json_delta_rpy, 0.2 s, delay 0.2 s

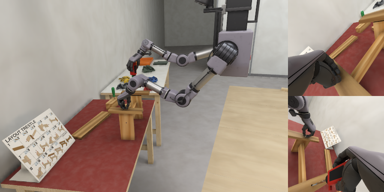R 734 -47 440, 16 -1 -99, 54 84 8, 31, tips -7 19 121, 22 61 123, 5 70 124, -13 77 122, -32 65 110. L 652 269 255, 0 -1 -100, -100 5 0, 5, tips 15 -37 124, 21 -57 125, 5 -57 125, -11 -40 66, -27 -38 59. Base. Camera -29 1371 801, 41 -85 -34, -91 -42 -6

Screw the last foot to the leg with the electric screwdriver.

{"right": {"position": {"x": -2.1, "y": 1.6, "z": 13.6}, "grip": 0.17}}
